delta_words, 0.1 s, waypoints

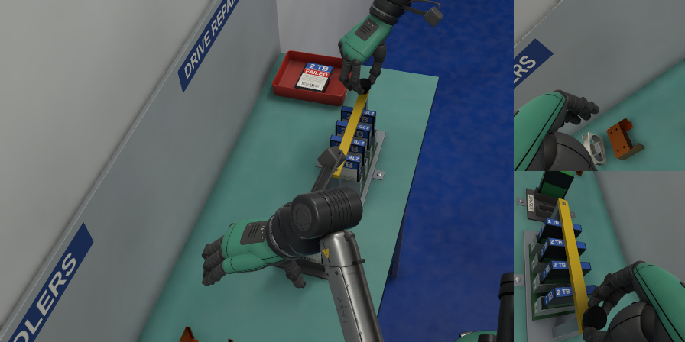R 134 896 979, 2 100 0, -84 2 -53, 19, tips 15 30 124, 24 64 125, 5 64 125, -10 42 57, -22 41 52. L -71 772 473, 0 100 0, 95 0 -32, 96, tips 15 12 123, 21 -106 124, 4 -106 125, -13 -107 122, -28 -104 102. Camera 1044, -7 76 65, 100 9 0

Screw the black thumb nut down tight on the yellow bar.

R down 2 cw 24 close 14t502517495i499491497m500492497r500500500l501499501 L away 1 tipaway 0
